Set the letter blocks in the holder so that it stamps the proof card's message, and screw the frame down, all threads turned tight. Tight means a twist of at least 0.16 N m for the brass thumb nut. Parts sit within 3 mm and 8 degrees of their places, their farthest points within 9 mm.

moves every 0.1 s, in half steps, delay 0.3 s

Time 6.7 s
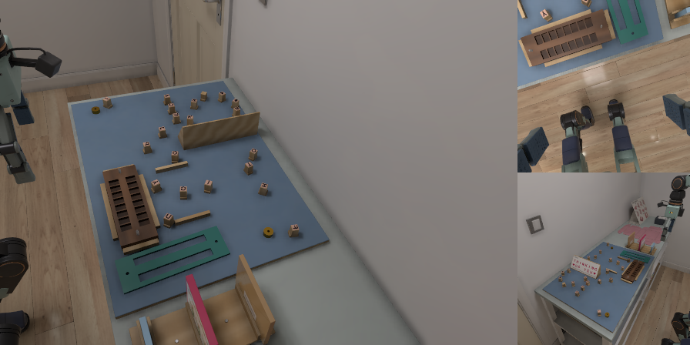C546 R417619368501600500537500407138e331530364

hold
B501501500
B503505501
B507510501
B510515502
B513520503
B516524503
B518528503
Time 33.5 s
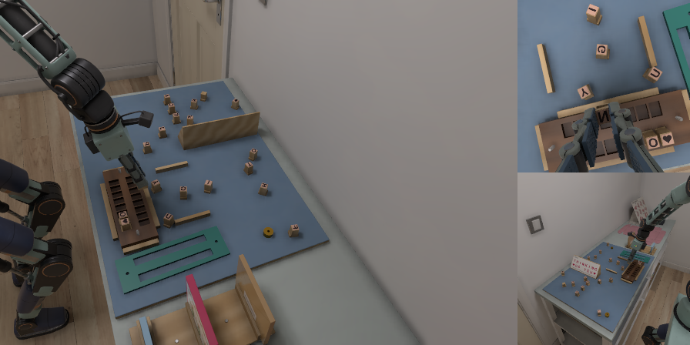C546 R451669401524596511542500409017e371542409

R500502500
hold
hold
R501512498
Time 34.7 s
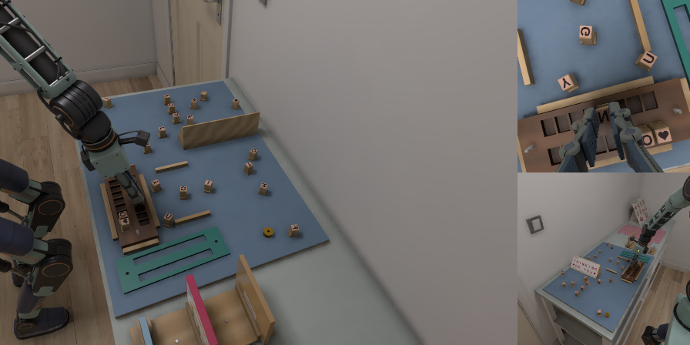C546 R449678397523597510540500409017e375546406

hold
hold
R500502500500500500510
R500502500500500500508
hold
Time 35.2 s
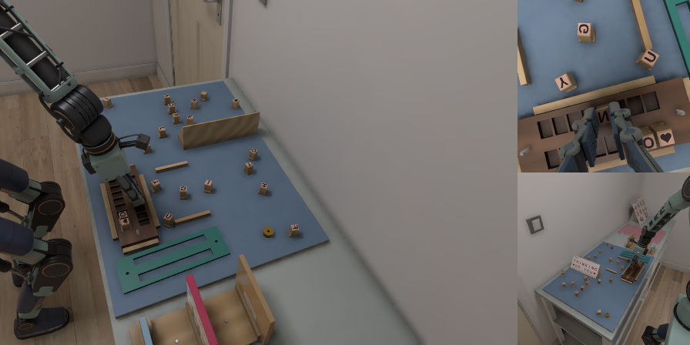C546 R449680397523597510540500409017e376547405

hold
R500492500
R500482500
R506468502500502500500
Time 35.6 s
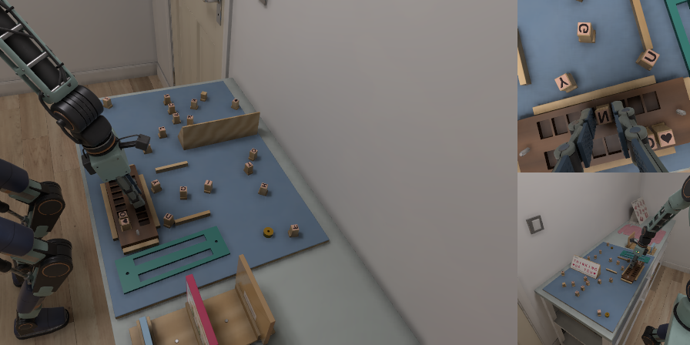C546 R449680397523597510540500409025e376547405

R517456507499506502500
R540458515498516506506
R568476529497528512500
R591494537494538516500
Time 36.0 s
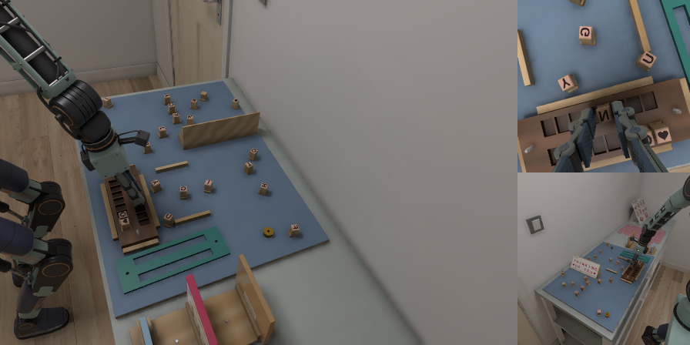C546 R449676397523597510540500408025e374545406

R600506541496544517500e585558550
R600512541498546518500
R599516540499544516500
R590516539499540512500
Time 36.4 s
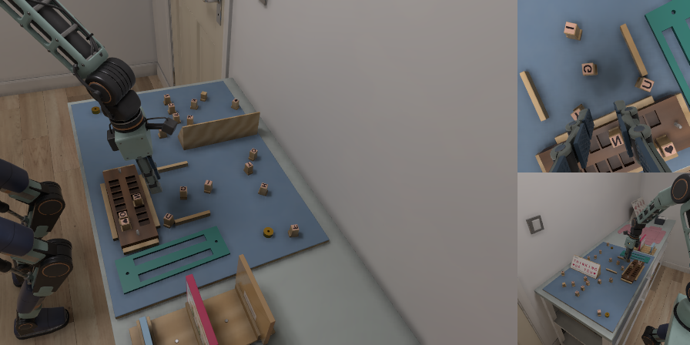C546 R463670403517598504521500402031e383548417

R577516533501534510500
R558516522501524506500
R534518513501512503500
R517512507500506500500
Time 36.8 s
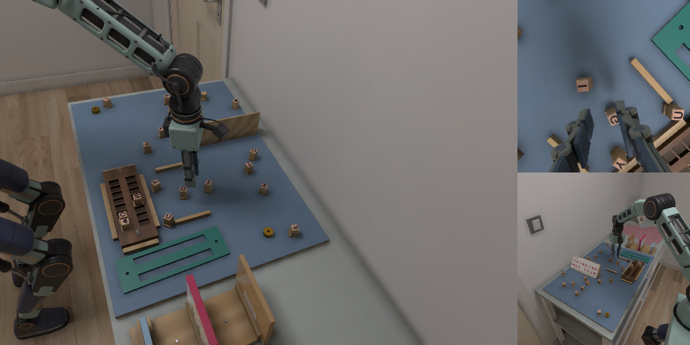C546 R484673412504600500489500401031e402567425

hold
hold
hold
hold
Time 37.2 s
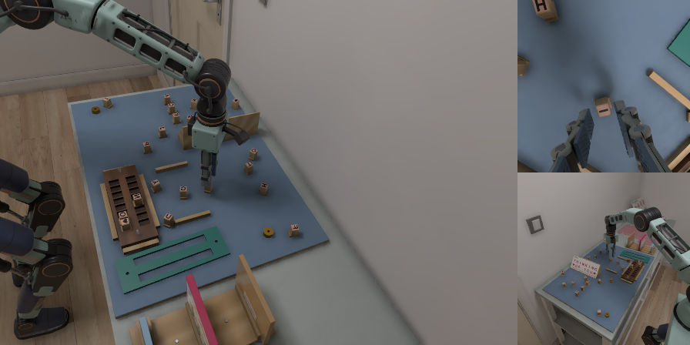C546 R492677416499600500477500403031e410580427

hold
hold
R501498498
hold
R501500498
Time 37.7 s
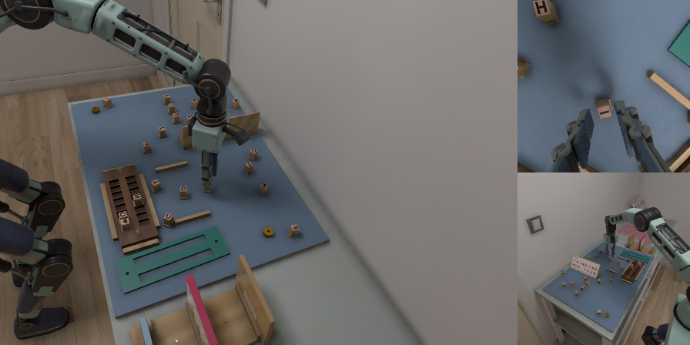C546 R492677416500600500476500403031e409580427

hold
hold
R499520502500498500500
R499538502
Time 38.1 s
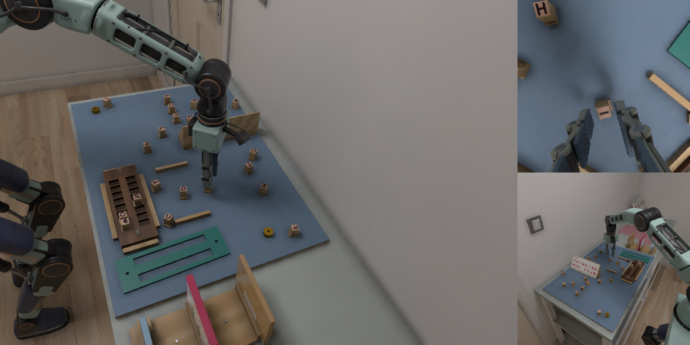C546 R492677415500600500476500403031e410580427

R500538500
R500524500500500500480
R500512500
hold
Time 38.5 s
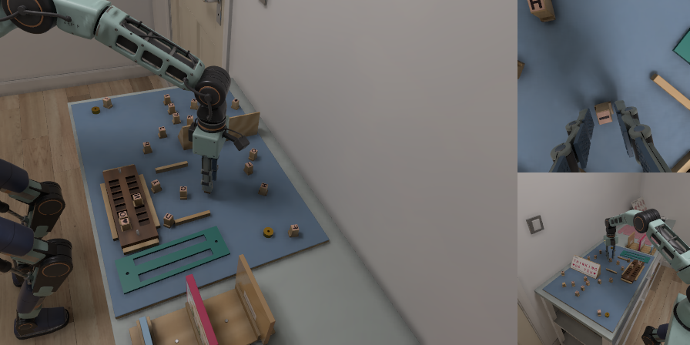C546 R492682415500600500477500403031e410582426

hold
hold
hold
R500498500500500500493
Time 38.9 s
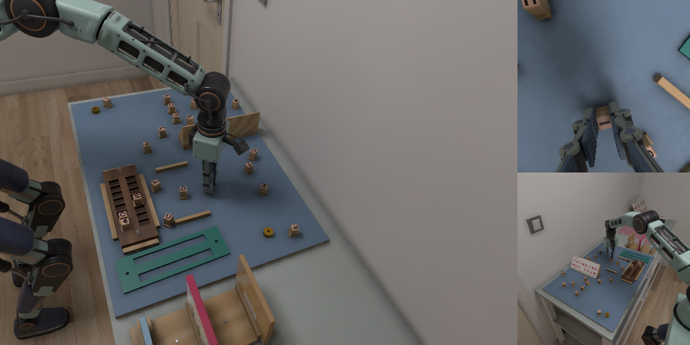C546 R492684415500600500477500403017e411583426

R500488500500500500504
R497476498500502500500
R486464493500508500500
R471458483500518500500
R448462470500532500500
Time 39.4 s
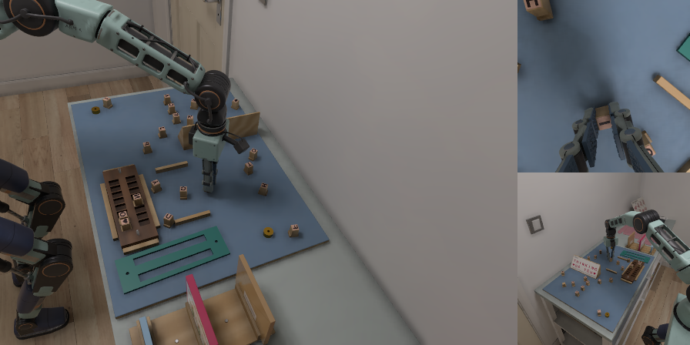C546 R492683415500600500477500403017e411583426

R429470459500546500500
R416476453500556500500
R412482448502560501500
R410488447501560503500
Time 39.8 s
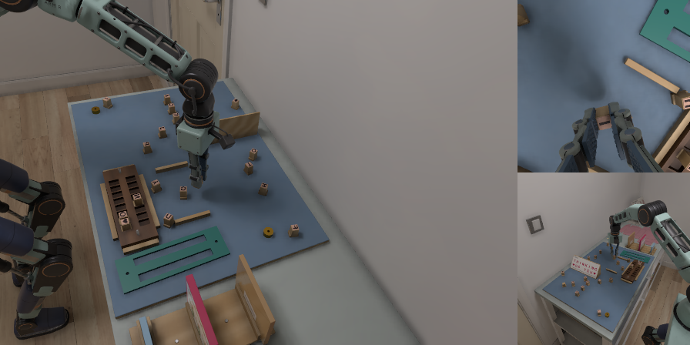C546 R484675410501600500459500409017e405572426

R412490448501560503500
R425494457499550502500
R442500468499538502500
R461506479499526502500
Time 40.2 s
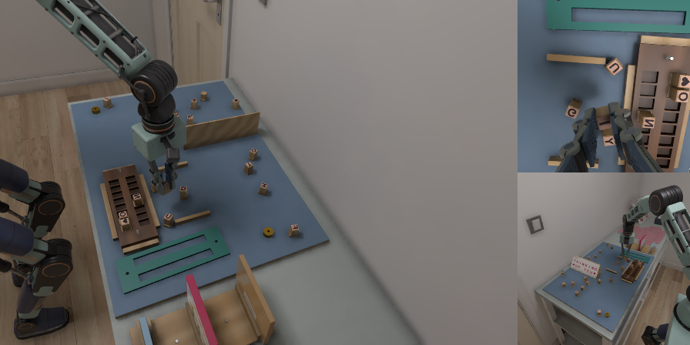C546 R464671399501600500423501436017e394558425

R477508487499514502500
R490508493
R498506499
hold
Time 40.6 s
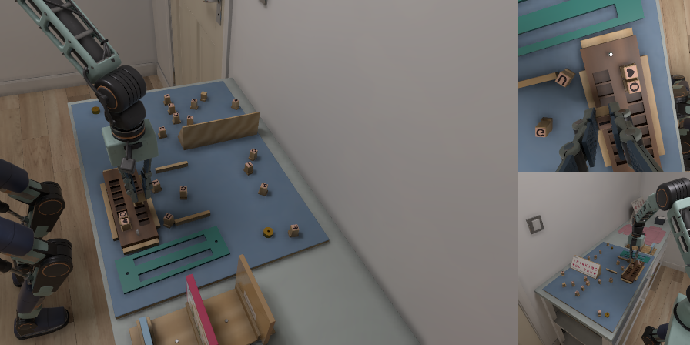C546 R453671392501600500409501458017e388552425

hold
hold
R501514498
R501526498502500501500
R500530500
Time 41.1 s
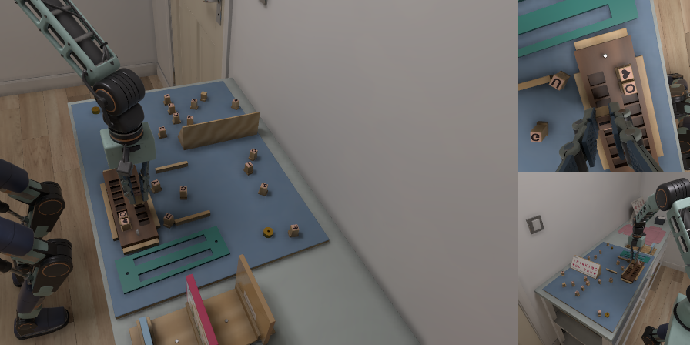C546 R452672392500600500409500459017e389552425

R500526500
R500522500
R500516500
R500514500
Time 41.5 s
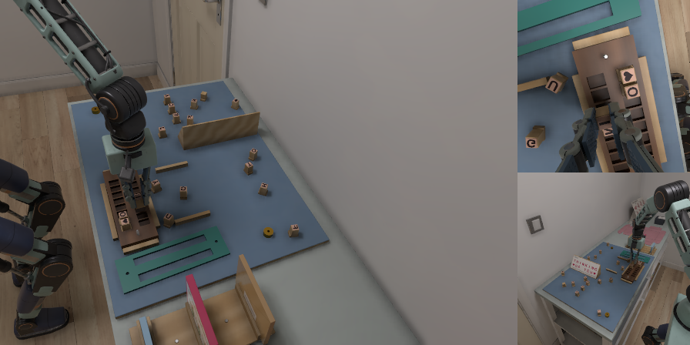C546 R453677392499600501409499459017e391554424

R500514500
R500512500
hold
hold
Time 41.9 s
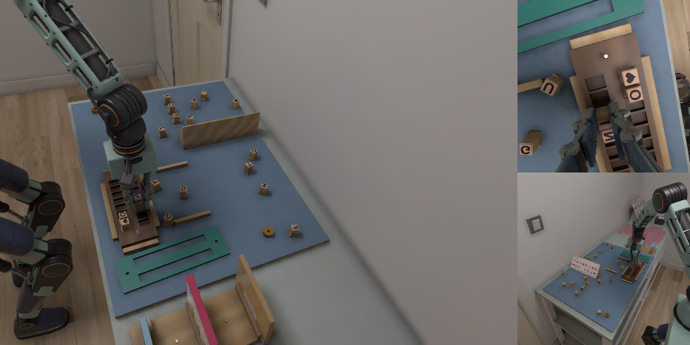C546 R452680392499600501409500459017e392556424

hold
R500502500500500500510
R500502500500500500508
hold
hold
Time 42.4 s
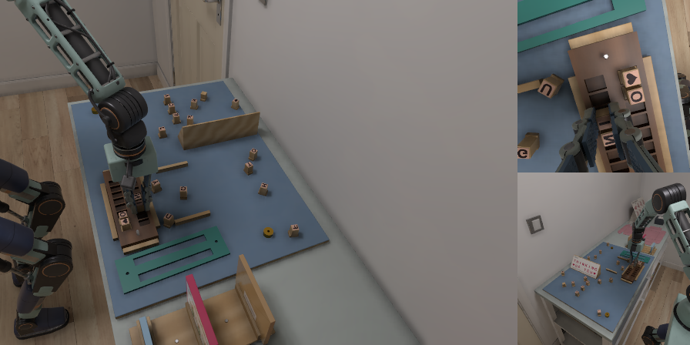C546 R452682392499600501409500459017e393556423

R500496500
R500482500
R500466500
R500450500
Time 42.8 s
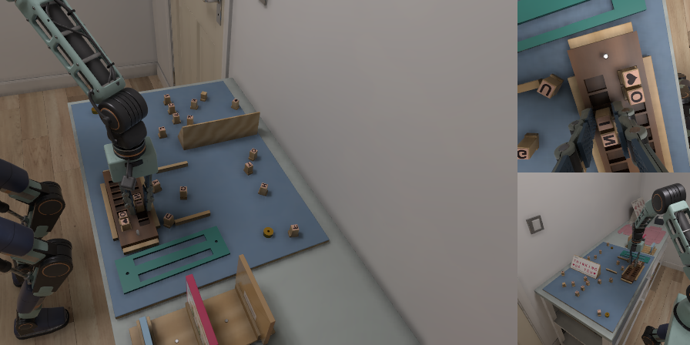C546 R452682392499600501409500459025e393556423

R502438501
R500430500
R500428500
R500438500
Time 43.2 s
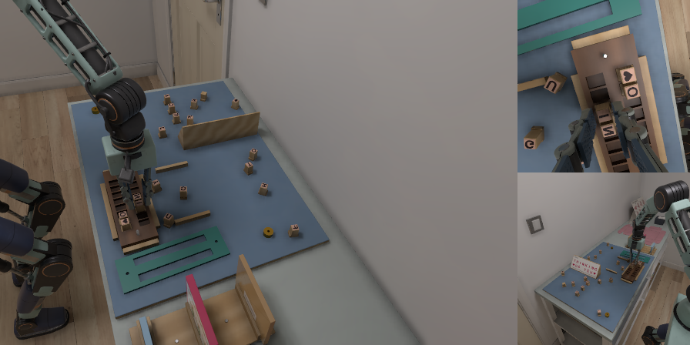C546 R452675392500600501409500459025e390553424

R500454500
R500476500
hold
hold
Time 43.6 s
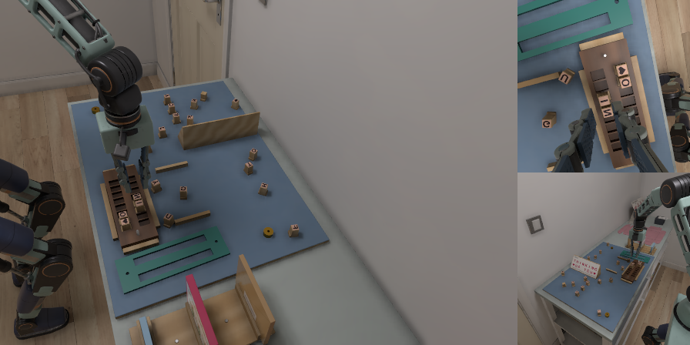C546 R452660392500600500409500459025e384548426

hold
hold
hold
B500499500
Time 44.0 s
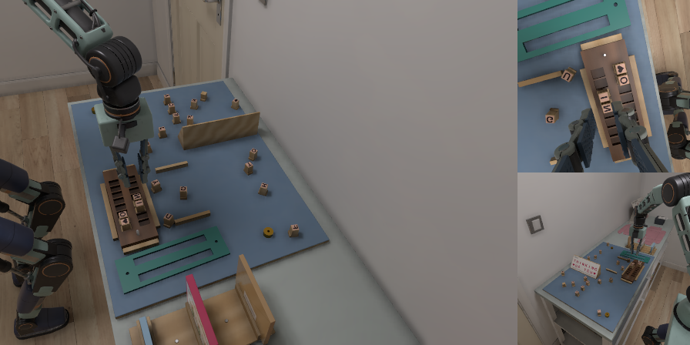C546 R452657392499600501409500459025e383547426

B500497500
B500495500
B500493500
B500490500
B500487500
B501484500
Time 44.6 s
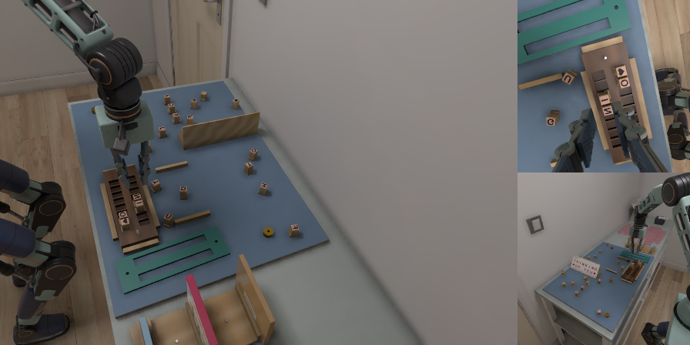C546 R453657391499600501409500459025e383547425

B501482500
B500480500
B500478500
B501476500
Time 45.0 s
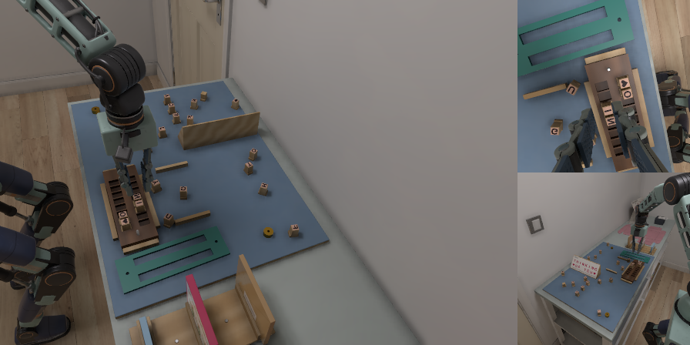C546 R456657385499600501409500459025e386547420

B501474500
B501471499
B500469499
R501500498 B500468500
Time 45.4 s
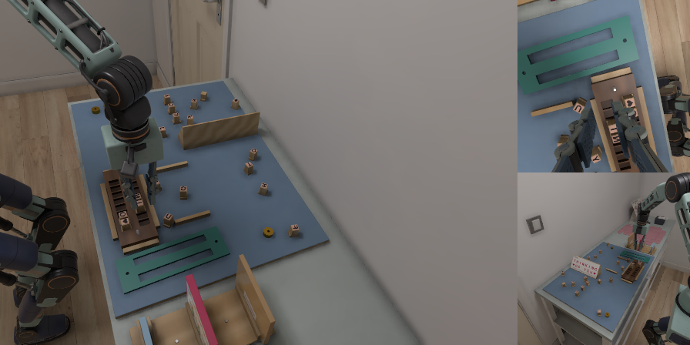C546 R460657376499600501409500459025e390547411

B501467500
B501466500
R500500500 B501464500
B501463500
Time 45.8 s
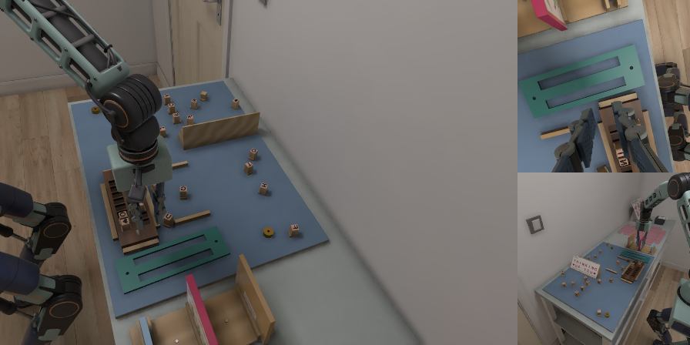C546 R466657363499600501409500459025e395547399

B501462500
B501461500
B501462499
B501461499
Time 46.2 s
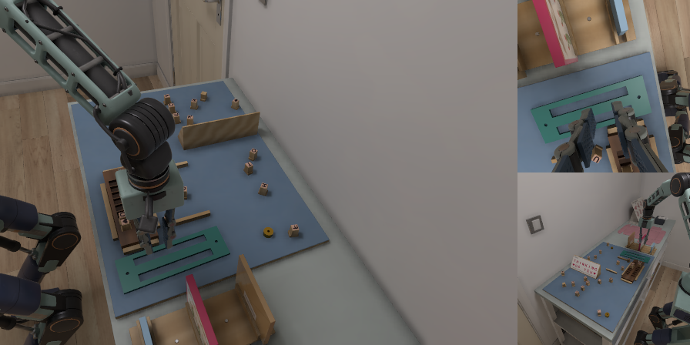C546 R473657349499600501409500459025e402547385

B501461500
B501460500
B501460500
B501461500
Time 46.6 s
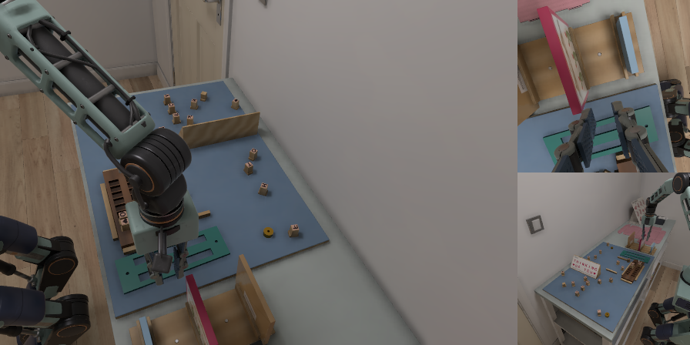C546 R480657333499600501409500459025e410547369

B501462500
B501463500
B501463500
B500464499
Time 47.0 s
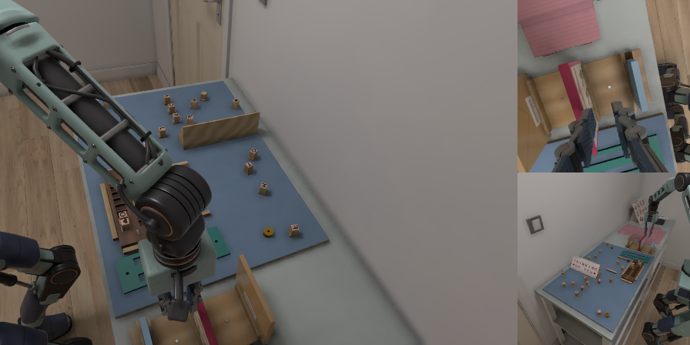C546 R488657317499600501409500459025e417547353

B500466499
B501467500
B501468500
B501470500
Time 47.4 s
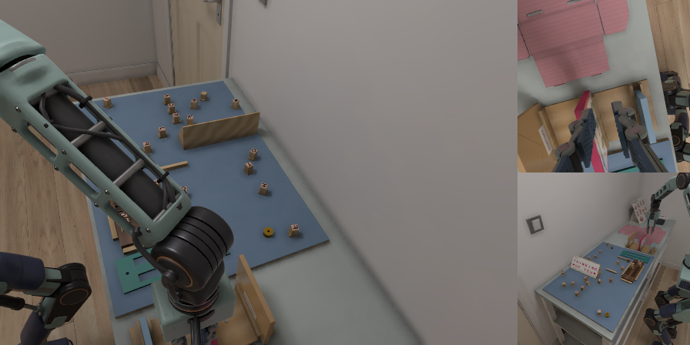C546 R495657303499600501409500460025e424547339

B501472500
B501474500
B500476500
B500478500
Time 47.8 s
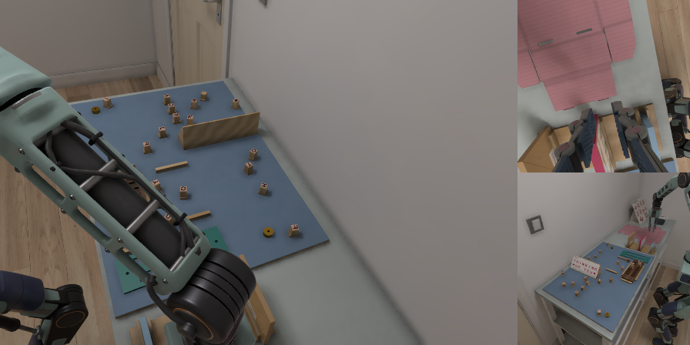C546 R501657290499600501409500460025e430547326

B500480500
B501483500
B501485500
B500488500
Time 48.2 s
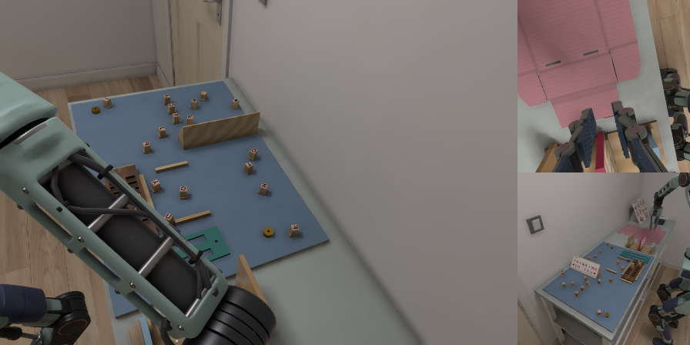C546 R505657281499600501409500460025e435547316

B500490500
B500492500
B500495500
hold
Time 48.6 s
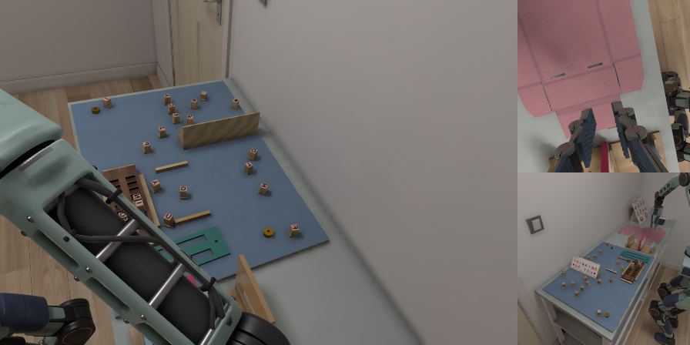C546 R508657275499600501409500460025e438547310

hold
hold
hold
R502492508500496500506
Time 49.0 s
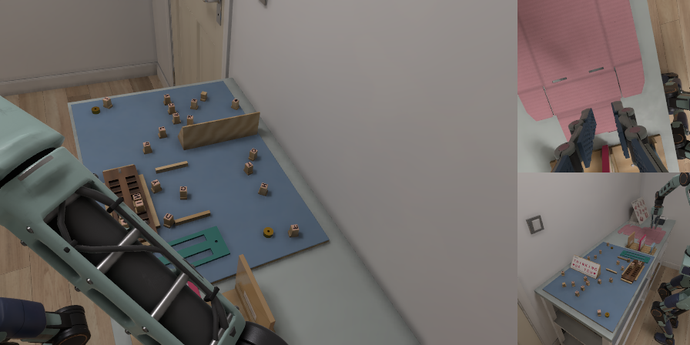C546 R508657274499600501409500460025e439547308

R503486521500492500500
R505486542498482499500
R509492562498472499500
R513496584498460499500
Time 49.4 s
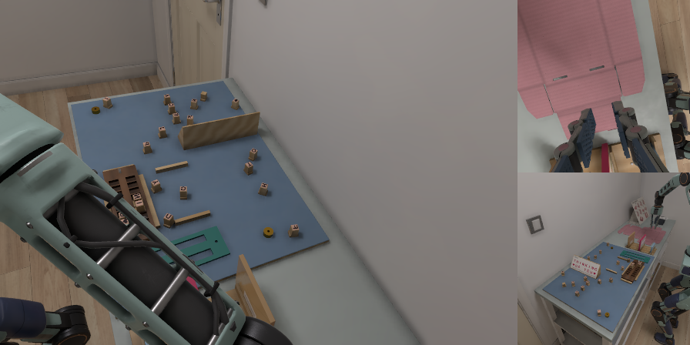C546 R509656275499600501409500458030e439547308

R513500598498452499500
R516502609498448499500
R517504615498444499500
R517506615498442496500
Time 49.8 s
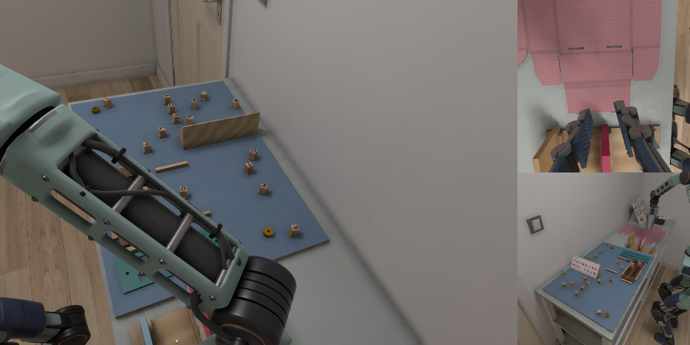C546 R511654290501600499422500437031e436545313

R517506615499440497500
R516508617499440497500
R518510616501440496500
R518510616501442496500
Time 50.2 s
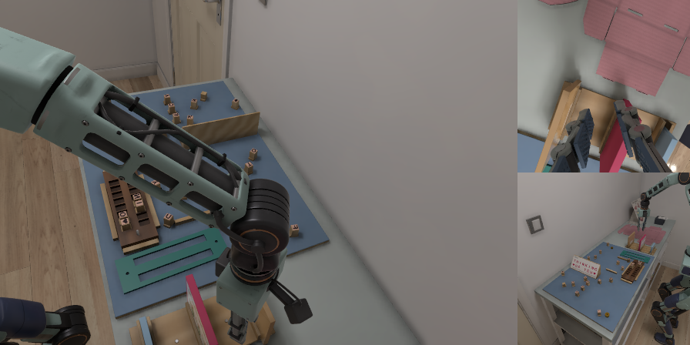C546 R514655315503600498456499410031e435544320

R517510615502442497500
R517510618502440497500
R517510615502440497500
R516512617502442497500
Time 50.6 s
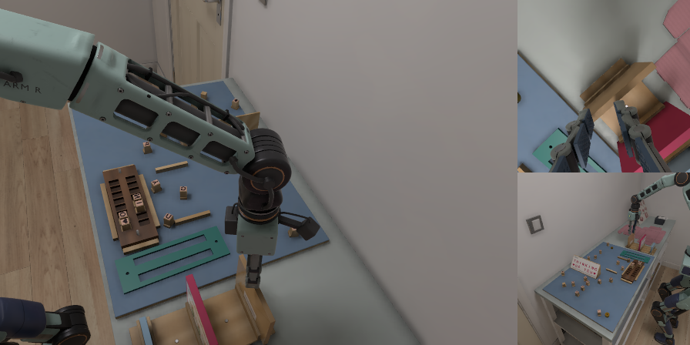C546 R518657341506600499500499400031e437546326

R517514615502442497500
R517514618503440495500
R517516615503442495500
R516518612504444498500
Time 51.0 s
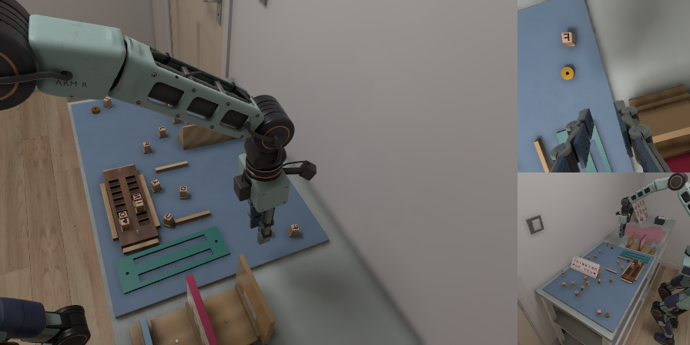C546 R521659367507600503544500410031e442552333

R517522615504444498500
R516528612504446498500
R514532604504450498500
R510542582504462498500
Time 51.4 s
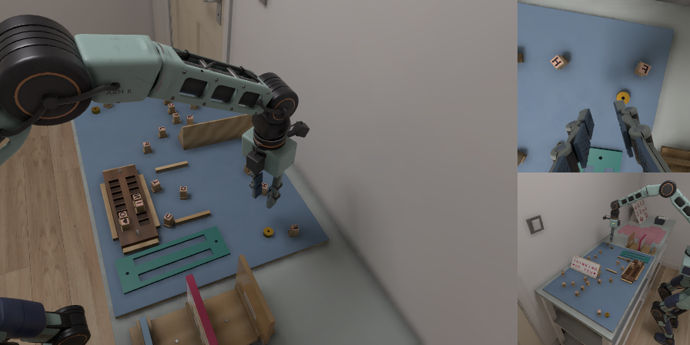C546 R525663392507599508579500438031e449562341

R508546553504476498500
R504540529503488499500
R503532509
R502516501
